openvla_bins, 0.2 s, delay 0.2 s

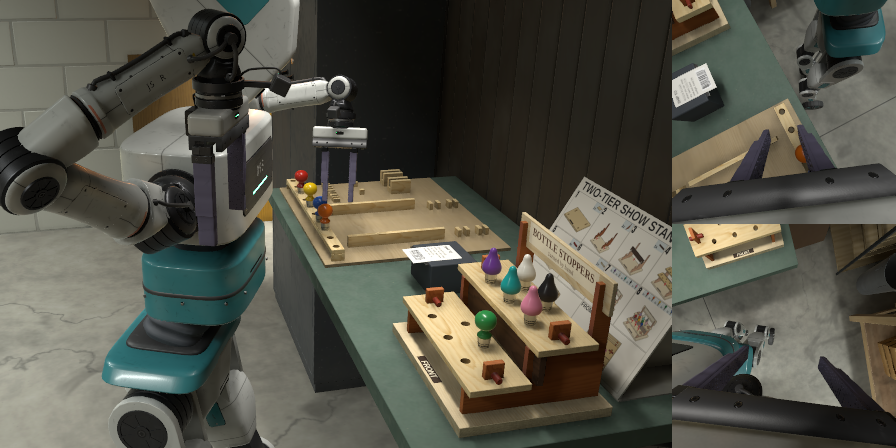R -161 -8 1124, -2 93 37, -17 37 -92, 128. L 4 -65 1886, -4 100 4, -100 -5 7, 50. Base. Camera 786, 2 -93 -37

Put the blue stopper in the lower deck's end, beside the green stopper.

128 128 128 128 128 128 255 115 118 160 115 106 117 99 128 128 128
